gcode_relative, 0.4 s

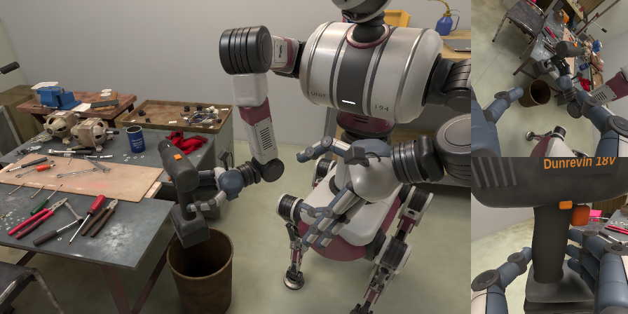R 650 -235 808, 90 -42 -11, -42 -91 -1, 42, tips 0 -31 145, 23 32 147, 0 29 146, -23 32 146. L 640 72 989, 15 -86 -48, -67 -45 59, 72, tips 0 46 145, 23 -102 130, 0 -44 147, -23 -102 130. Camera 1054 256 1319, -65 -54 -53, -62 79 -4

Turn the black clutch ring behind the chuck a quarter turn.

T1 G91 G1 X0.9 Y49.5 Z8.1 A0.1 B0.1 C15.0 S27.2
T2 G91 G1 X26.2 Y-9.4 Z17.2 A0.6 B4.6 C-0.7 S72.1
